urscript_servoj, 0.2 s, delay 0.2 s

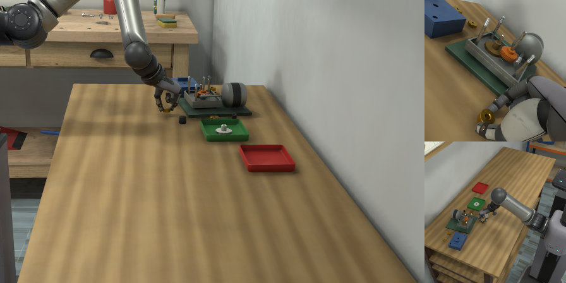R joints 151 41 -100 124 110 -62 -110, 77 -538 23, 27 8 -96, 32 -95 1, 8, tips 13 25 104, 13 54 106, 6 38 53, -8 36 47. Torso joints 714. Base. Camera -1640 -605 549, 94 -4 -34, -2 -100 4
servoj([2.6278, 0.7212, -1.7383, 2.1669, 1.9150, -1.0845, -1.9267])
rq_move(230)
set_thumb([0.013, 0.025, 0.104])
set_index([0.013, 0.054, 0.106])
set_middle([0.006, 0.038, 0.053])
set_ring([-0.008, 0.036, 0.047])
set_torso([0.714])
set_base([0.000, 0.000, 0.0000])

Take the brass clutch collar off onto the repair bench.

servoj([2.6312, 0.7505, -1.7194, 2.1605, 1.9447, -1.0766, -1.9582])
rq_move(255)
set_thumb([0.014, 0.029, 0.103])
set_index([0.014, 0.050, 0.105])
set_base([0.000, 0.000, 0.0001])
